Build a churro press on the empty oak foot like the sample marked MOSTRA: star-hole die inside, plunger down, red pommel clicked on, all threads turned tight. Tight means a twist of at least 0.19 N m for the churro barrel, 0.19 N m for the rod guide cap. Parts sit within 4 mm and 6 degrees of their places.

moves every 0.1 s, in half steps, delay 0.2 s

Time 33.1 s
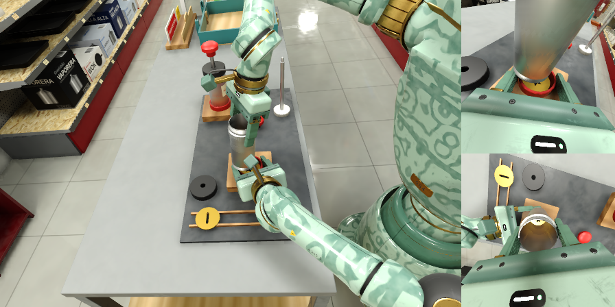C548 R490617368477597495457495590065e517552440 L491649370472538588595500531071e559615273

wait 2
R500498500498500503500
R498496499497500508500
R496496499497500510500
hold
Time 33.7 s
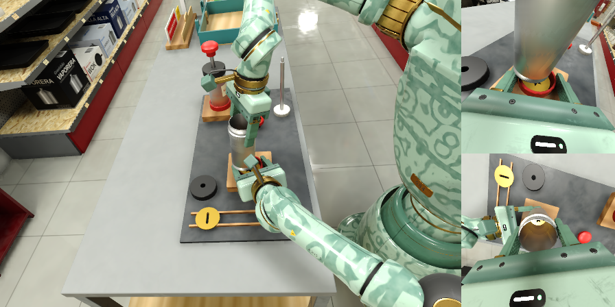C548 R490617368477597495458494590065e517552440 L491649370472538588595500531071e559615273

hold
R500498500499500502500
hold
hold
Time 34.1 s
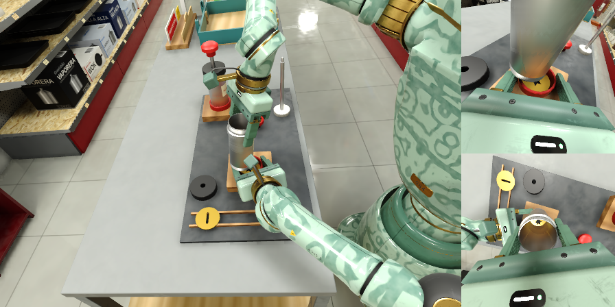C548 R489616368473596494458494590065e518552441 L491649370472538588595500531071e559615273

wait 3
R500498497499500504500
R495496496498500509500
R494496495497500510500
R495496496498500509500
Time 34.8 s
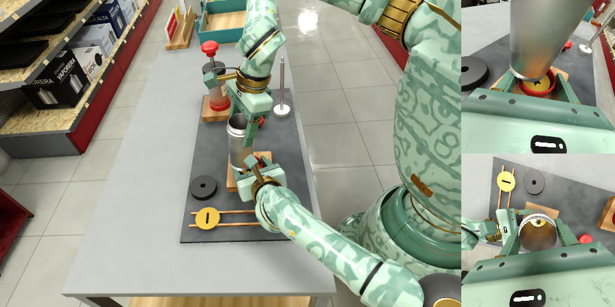C548 R489616368471596493458494590065e518552441 L491649370472538588595500531071e559615273

R498498499499500504500
hold
hold
hold
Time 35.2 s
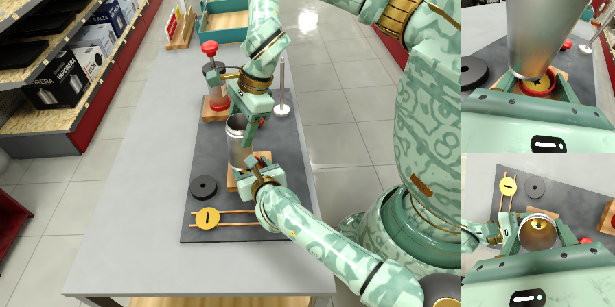C548 R488616367467594492458492591064e518552441 L491649370472538588595500531071e559615273

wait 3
R504500501502500491500
R506500502504500482500
R510500503507500475500
R513500505508502471500
R513498503506502469500
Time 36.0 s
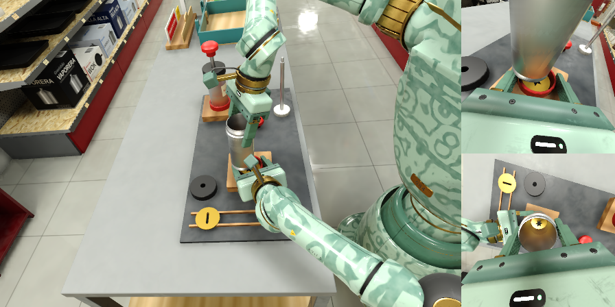C548 R488616367473596494458494590064e517552441 L491649370472538588595500531071e559615273

R512496501505500474500
R509496502504500482500
R506498502503500490500
R503498502502500494500
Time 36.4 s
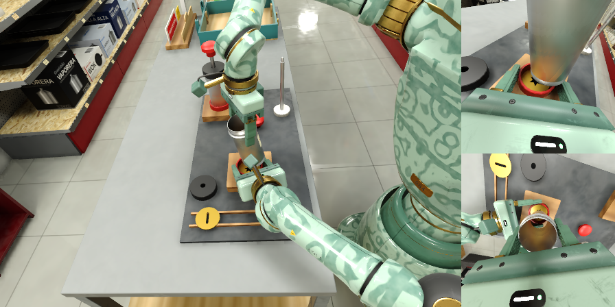C548 R491616368494600499457499590064e516552437 L491649370472538588595500531071e559615273

R502498501
hold
hold
hold
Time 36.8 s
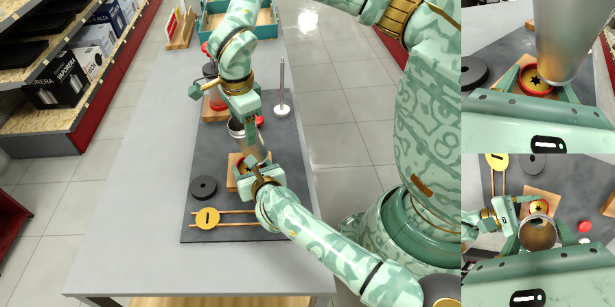C548 R491616368500600500458500591064e515552436 L491649370472538588595500531071e559615273

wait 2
R500498500498500506500
R500500500496500512500
R500500500494500518500
R500498500493500522500
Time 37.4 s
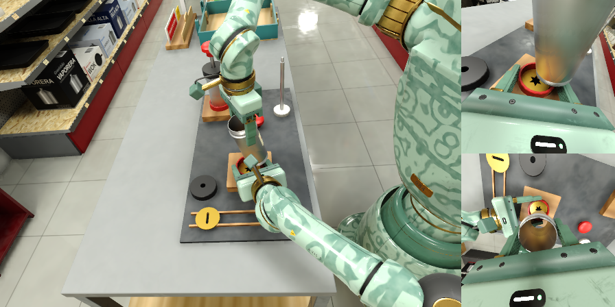C548 R491616368497600499458499591064e515552436 L491649370472538588595500531071e559615273

R500498500491500521500
R500498500495500516500
R500500500497500510500
R500498500497500508500
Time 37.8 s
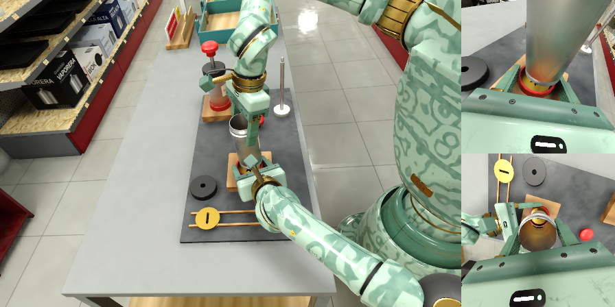C548 R491617368482598494458498591064e517553441 L491649370472538588595500531071e559615273

hold
hold
R501498498
hold
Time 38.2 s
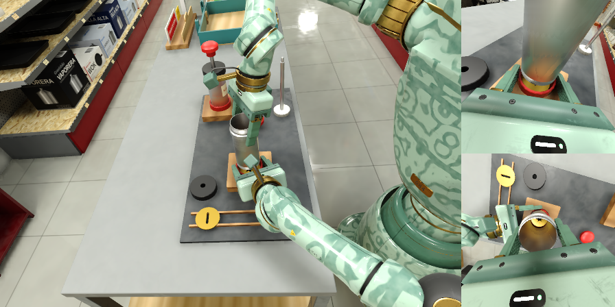C548 R491617368477597492458498591064e518553443 L491649370472538588595500531071e559615273

hold
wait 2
R503504502
R503512502
R502514501
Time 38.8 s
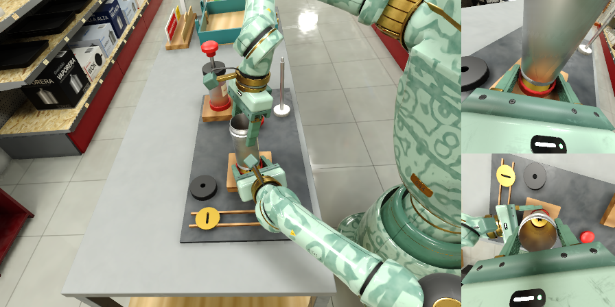C548 R491617368477597492458498591064e518553442 L491649370472538588595500531071e559615273

R503512500
R503512500
R503514500
R502508501
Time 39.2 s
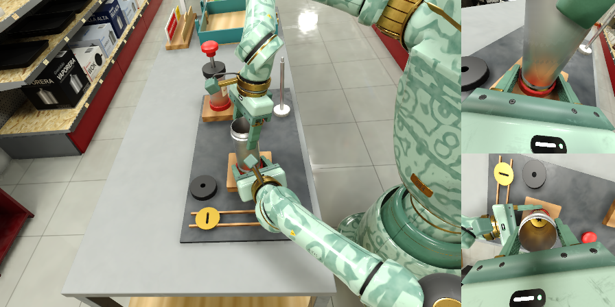C548 R491620368477597492458498591064e518555443 L491649370472538588595500531071e559615273

hold
hold
hold
R501506498
R501514498502500501515
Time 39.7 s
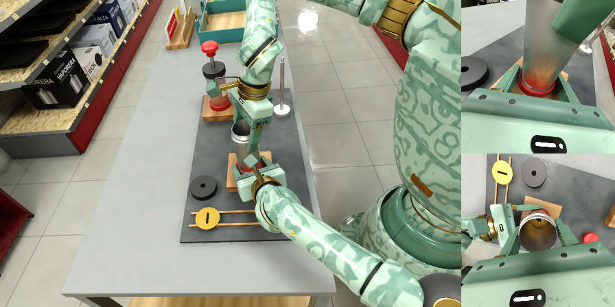C548 R491622369477597492458498591064e518556443 L491649370472538588595500531071e559615273

hold
R502502501
hold
hold
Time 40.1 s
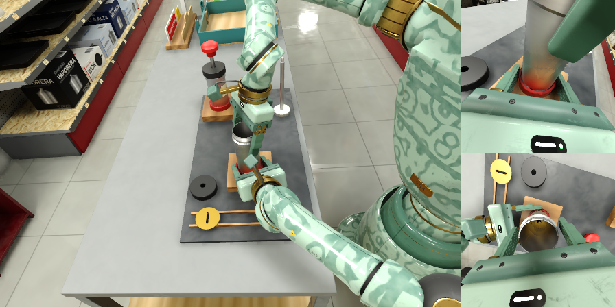C548 R491624368477597493458497591079e517556442 L491649370472537588595500531071e559615273

R502500501502500494500
R503498500503500487500
R506498499505500481500
R504498501507500478500
R504498501508500481500
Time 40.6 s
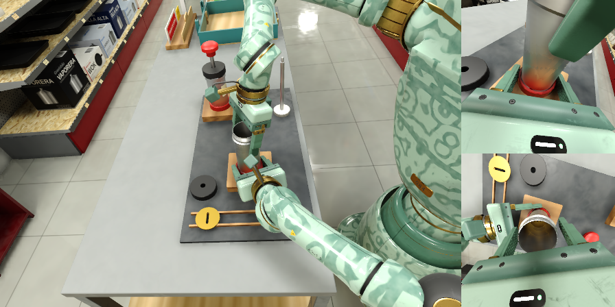C548 R491624369481598494458498591079e517556441 L491649370472538588595500531071e559615273

R504498501505500484500
R504500501504500488500
R502498501503500492500
hold
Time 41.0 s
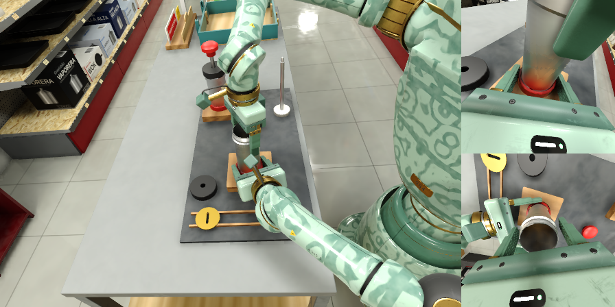C548 R492624369496600499458500591079e515556437 L491649370472538588595500531071e559615273

hold
hold
R502500501500500500473
hold
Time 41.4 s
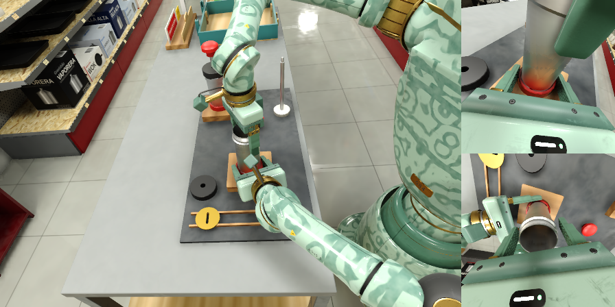C548 R492624369500600500458500591079e514555436 L491649370472538588595500531071e559615273

hold
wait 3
L503502500
R500502500500508500500 L503504500
R500504500500546500500 L501506498
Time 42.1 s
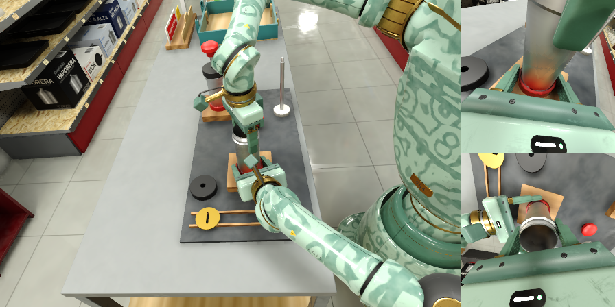C548 R492624369500600500458500591065e514555436 L491649370472538588595500531071e559615273

R500504500500586500500
R500504500500604500500
R501504498500608500500
R501504498500610500500
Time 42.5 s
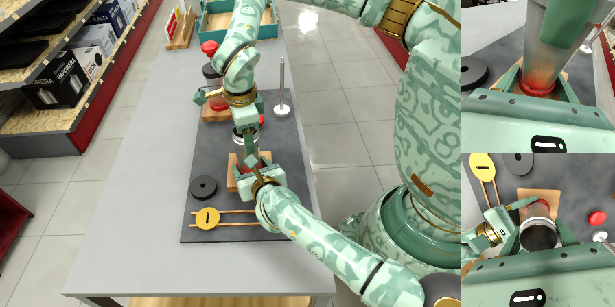C548 R492624369500600500489500599064e514557436 L491649370472537588595500531071e559615273

R501504498500608500500e499510502 L502506501
R501504498499608502500
R500504497500608500500
R500504497500608500500
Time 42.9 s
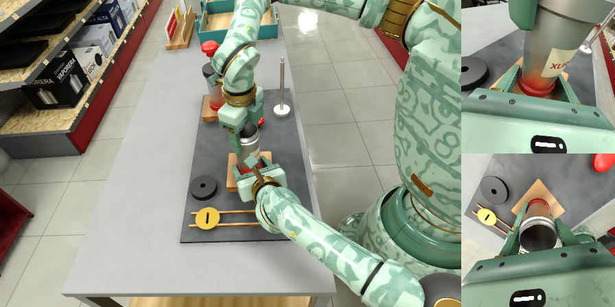C548 R492624369500600500564500577064e514559437 L491649370472537588595500531071e559616273

R500504497499610502500
R498504499499610502500
R498504499500608500500
R497504498500608500500
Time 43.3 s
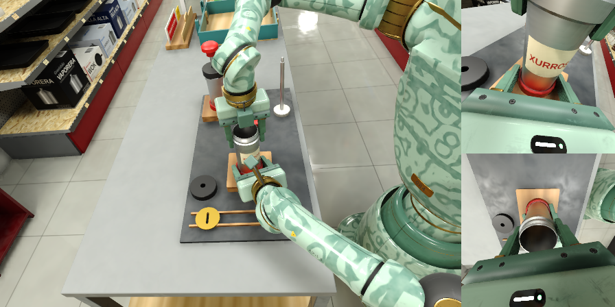C548 R492624369500600500600500506064e514562437 L491649370471537589595500531071e559616273

R497504498500608500500
R497504498502608501500
R497504498502608501500
R497504498500610503500
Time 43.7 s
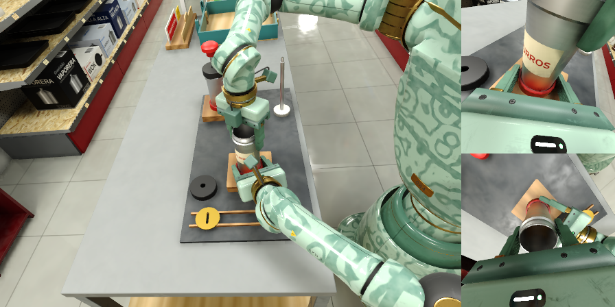C548 R493624369500600500573500432064e514566438 L491649370472537588595499531071e559615273

R497504500499610502500
R497504500500608500500
R496504499500608500500e498512496
R497504500500610500500
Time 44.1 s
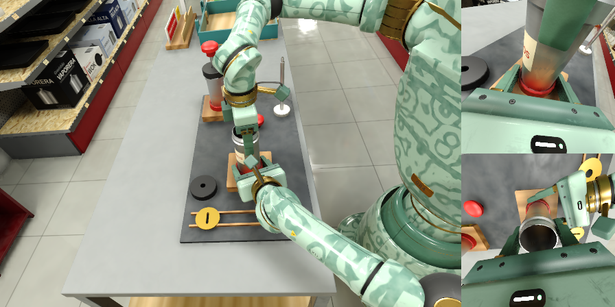C548 R493624369500600500501500400064e513570438 L491649370471537588595499531071e559615273

R497504500500610500500
R497504500501608498500
R497504500501608498500
R497504500500610500500
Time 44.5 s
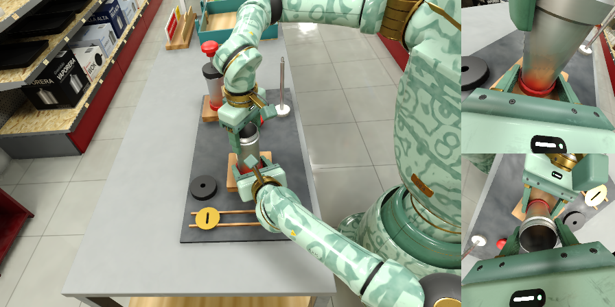C548 R493624369499600499428499430064e513573438 L491649370471537588595500531071e559615273

R499504502500610500500
R499504502498608499500
R500504500498602499500
R500504500498564499500
